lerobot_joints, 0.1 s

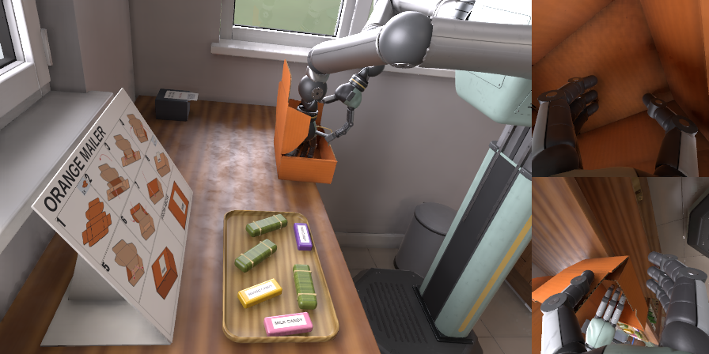R joints 94 68 -119 141 -51 -39 -18, 421 -237 882, 46 13 -88, -87 26 -42, 79, tips 0 -48 145, 23 48 147, 0 48 147, -23 48 147. L joints 90 -2 -114 73 -64 5 44, 537 -58 821, 3 -5 -100, 54 84 -2, 66, tips 0 42 145, 23 -41 146, 0 -41 147, -23 -41 147. Torso joints 734. Base. Camera 702 893 1336, -7 -85 -52, -99 1 12
{"right_j1.pos": 94.5, "right_j2.pos": 68.4, "right_j3.pos": -118.7, "right_j4.pos": 140.6, "right_j5.pos": -51.1, "right_j6.pos": -39.1, "right_j7.pos": -18.2, "right_grip.pos": 63, "right_thumb_x.pos": 0.0, "right_thumb_y.pos": -48.3, "right_thumb_z.pos": 144.8, "right_index_x.pos": 23.0, "right_index_y.pos": 47.6, "right_index_z.pos": 146.6, "right_middle_x.pos": 0.0, "right_middle_y.pos": 48.2, "right_middle_z.pos": 146.7, "right_ring_x.pos": -23.0, "right_ring_y.pos": 47.7, "right_ring_z.pos": 146.7, "left_j1.pos": 89.8, "left_j2.pos": -1.5, "left_j3.pos": -113.5, "left_j4.pos": 73.4, "left_j5.pos": -64.2, "left_j6.pos": 5.3, "left_j7.pos": 43.7, "left_grip.pos": 52, "left_thumb_x.pos": 0.0, "left_thumb_y.pos": 42.5, "left_thumb_z.pos": 144.7, "left_index_x.pos": 23.0, "left_index_y.pos": -40.6, "left_index_z.pos": 146.5, "left_middle_x.pos": 0.0, "left_middle_y.pos": -41.3, "left_middle_z.pos": 146.6, "left_ring_x.pos": -23.0, "left_ring_y.pos": -40.8, "left_ring_z.pos": 146.6, "t1.pos": 733.8, "forward.pos": 0.0, "left.pos": 0.0, "turn_left.pos": 0.0}

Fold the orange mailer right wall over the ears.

{"right_j1.pos": 95.0, "right_j2.pos": 57.8, "right_j3.pos": -117.8, "right_j4.pos": 138.0, "right_j5.pos": -58.4, "right_j6.pos": -41.4, "right_j7.pos": -7.5, "right_grip.pos": 62, "right_thumb_x.pos": 0.0, "right_thumb_y.pos": -48.0, "right_thumb_z.pos": 145.0, "right_index_x.pos": 23.0, "right_index_y.pos": 47.8, "right_index_z.pos": 146.6, "right_middle_x.pos": 0.0, "right_middle_y.pos": 48.3, "right_middle_z.pos": 146.6, "right_ring_x.pos": -23.0, "right_ring_y.pos": 47.4, "right_ring_z.pos": 146.7, "left_j1.pos": 88.7, "left_j2.pos": -1.4, "left_j3.pos": -114.2, "left_j4.pos": 73.3, "left_j5.pos": -62.9, "left_j6.pos": 4.1, "left_j7.pos": 43.6, "left_grip.pos": 56, "left_thumb_x.pos": 0.0, "left_thumb_y.pos": 47.4, "left_thumb_z.pos": 146.0, "left_index_x.pos": 23.0, "left_index_y.pos": -49.0, "left_index_z.pos": 147.5, "left_middle_x.pos": 0.0, "left_middle_y.pos": -41.1, "left_middle_z.pos": 146.7, "left_ring_x.pos": -23.0, "left_ring_y.pos": -41.2, "left_ring_z.pos": 146.7, "t1.pos": 732.7, "forward.pos": 0.0, "left.pos": 0.0, "turn_left.pos": 0.0}
